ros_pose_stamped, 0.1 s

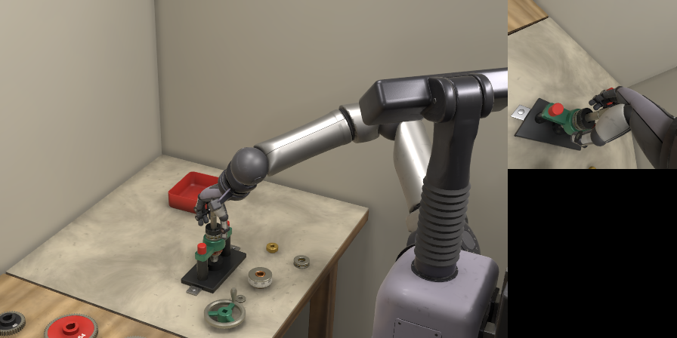R 538 -188 957, 0 -1 -100, 93 -37 0, 56, tips 13 5 105, 17 73 105, 3 73 105, -11 73 102. Base. Camera -145 1009 1848, 39 -79 -48, -89 -45 1
pose: {position: {x: 0.5376, y: -0.1880, z: 0.9568}, orientation: {x: 0.826, y: 0.563, z: -0.003, w: 0.002}}
gripper: {position: 0.0556}
thumb: {thumb_x: 0.0128, thumb_y: 0.0050, thumb_z: 0.1046}
index: {index_x: 0.0173, index_y: 0.0731, index_z: 0.1054}
middle: {middle_x: 0.0031, middle_y: 0.0733, middle_z: 0.1051}
ring: {ring_x: -0.0108, ring_y: 0.0728, ring_z: 0.1023}
base: {forward: 0.0000, left: 0.0000, turn_left: 0.000}

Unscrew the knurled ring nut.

pose: {position: {x: 0.5377, y: -0.1881, z: 0.9571}, orientation: {x: 0.827, y: 0.563, z: -0.003, w: 0.002}}
gripper: {position: 0.0482}
thumb: {thumb_x: 0.0128, thumb_y: 0.0093, thumb_z: 0.1045}
index: {index_x: 0.0173, index_y: 0.0687, index_z: 0.1054}
middle: {middle_x: 0.0031, middle_y: 0.0683, middle_z: 0.1051}
ring: {ring_x: -0.0108, ring_y: 0.0681, ring_z: 0.1023}
base: {forward: -0.0001, left: 0.0001, turn_left: 0.000}
